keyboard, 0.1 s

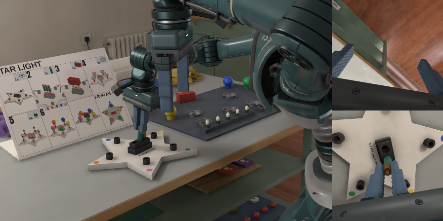R -99 466 1243, -12 99 10, -75 -15 64, 13. L 5 234 777, 0 100 0, -26 0 -97, 110. Base. Camera 562, -2 32 95, 100 5 0

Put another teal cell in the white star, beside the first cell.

R> f1 x13
